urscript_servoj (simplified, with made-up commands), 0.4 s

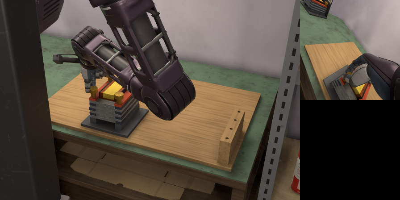R joints 5 27 -53 122 -5 -75 46, 347 -25 133, 1 1 -100, 97 25 1, 7, tips 21 31 102, 18 48 105, 7 53 105, -8 36 47, -18 35 43. Torso joints 854. Base. Camera -607 -413 700, 84 19 -51, 23 -97 1
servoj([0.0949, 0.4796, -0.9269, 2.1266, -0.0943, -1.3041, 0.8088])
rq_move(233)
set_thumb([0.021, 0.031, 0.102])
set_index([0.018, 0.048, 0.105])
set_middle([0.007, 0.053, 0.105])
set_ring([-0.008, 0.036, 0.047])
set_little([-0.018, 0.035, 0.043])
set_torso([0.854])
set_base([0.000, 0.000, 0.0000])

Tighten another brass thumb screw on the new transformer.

servoj([0.0851, 0.4845, -0.9181, 2.1331, -0.0979, -1.3132, 0.8195])
rq_move(255)
set_thumb([0.017, 0.058, 0.090])
set_index([0.016, 0.030, 0.097])
set_middle([0.004, 0.035, 0.097])
set_ring([-0.009, 0.036, 0.047])
